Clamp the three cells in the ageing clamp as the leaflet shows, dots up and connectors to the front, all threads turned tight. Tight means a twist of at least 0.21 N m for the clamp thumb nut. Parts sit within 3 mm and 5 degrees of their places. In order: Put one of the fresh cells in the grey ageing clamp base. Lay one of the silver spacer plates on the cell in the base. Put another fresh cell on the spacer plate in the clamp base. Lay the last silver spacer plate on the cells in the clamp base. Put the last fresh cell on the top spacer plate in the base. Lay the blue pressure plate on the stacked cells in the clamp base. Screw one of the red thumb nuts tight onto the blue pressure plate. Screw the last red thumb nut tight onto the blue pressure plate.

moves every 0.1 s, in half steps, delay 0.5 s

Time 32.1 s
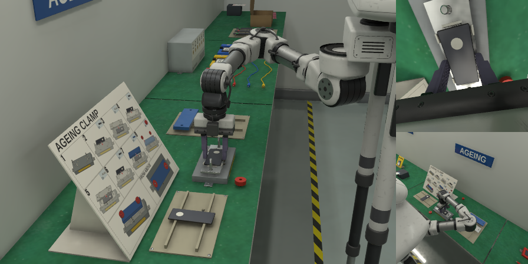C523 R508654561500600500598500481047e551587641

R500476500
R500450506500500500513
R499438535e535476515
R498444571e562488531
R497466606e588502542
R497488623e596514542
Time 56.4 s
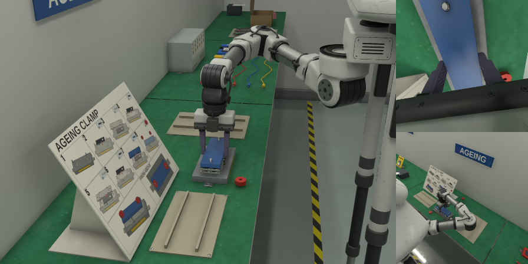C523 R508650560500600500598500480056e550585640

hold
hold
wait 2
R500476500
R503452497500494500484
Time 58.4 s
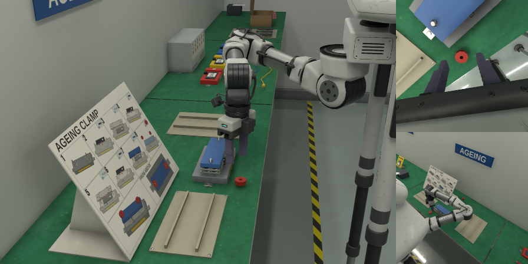C523 R523645536500600500553500585050e531588625

hold
hold
R500514500500484500500
R503528500500470500500
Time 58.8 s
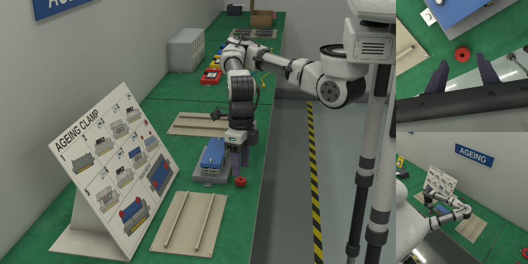C523 R524651534500600500547500589050e530591625

R503540500499474501500
R501542499499488501469
R500530500500496500500
hold
hold
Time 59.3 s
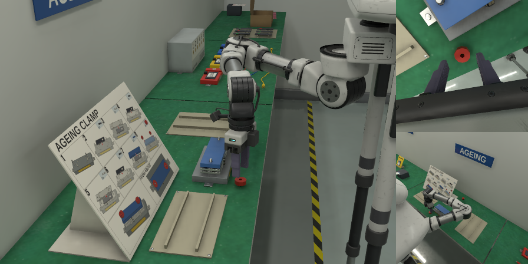C523 R525654534500600500537500593050e530592624

hold
hold
hold
hold
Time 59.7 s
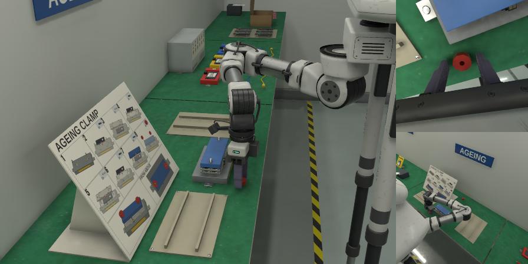C523 R525660534500600500531500595049e530596624

R500476500
R500450503500498500500
R496422516500488500500e517472514
R489410537500474500500
R478428571500450500500
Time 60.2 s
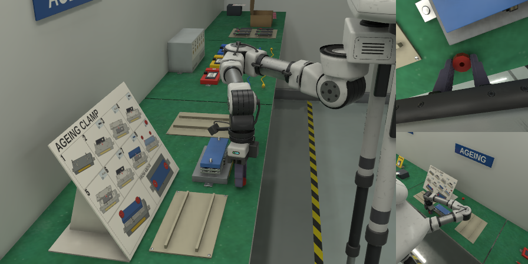C523 R525660534500600500531500595030e530595624

R468458601500428500500
R463484620500416500500
R463498623501414501500
R463504618501416501500e597512556
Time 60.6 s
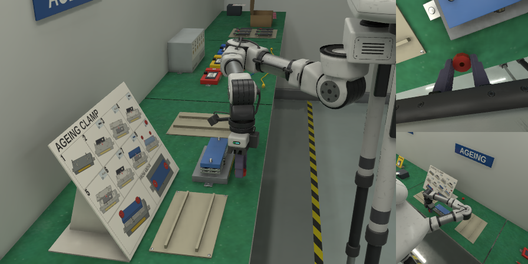C523 R524648536500600500526500597030e533590628

R467504608501422501500e588496542
R474506584501440501500
R483512557501460501500
R489512528503480500500
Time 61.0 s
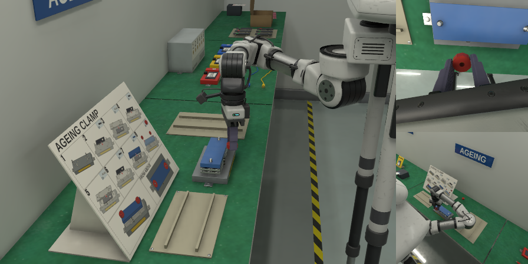C523 R517640561500600499468501595030e552597643

R496510510
hold
R500502500
hold
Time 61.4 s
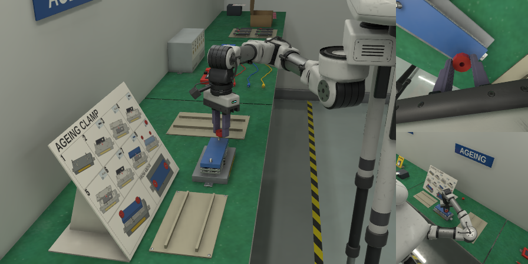C523 R512641577500600499433500574030e566599649

hold
hold
R503502500
R504504501
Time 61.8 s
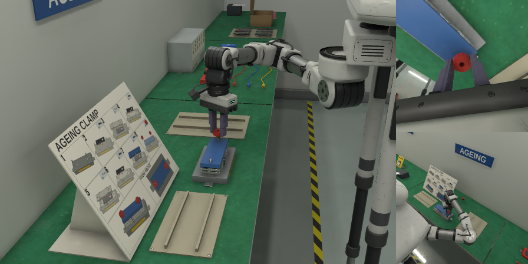C523 R511643580500600501429500570030e566600650

R501506501
R500508500
R500508500
R500508500
R500510500
R500508500
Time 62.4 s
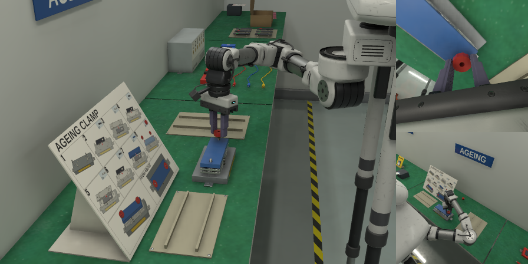C523 R512643580500600501429500570030e567600650

R500500500
hold
hold
hold
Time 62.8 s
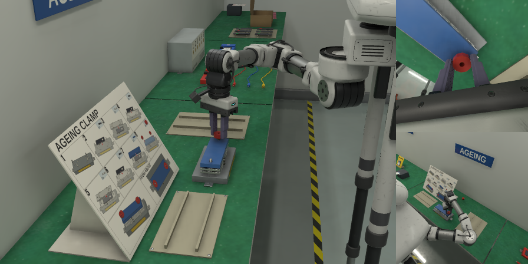C523 R512645580500600501429500570030e567601650

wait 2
R499500499499548501500
R499500499499596501500
R499500499500620500500
R499500499500620500500
R500500500499622501500
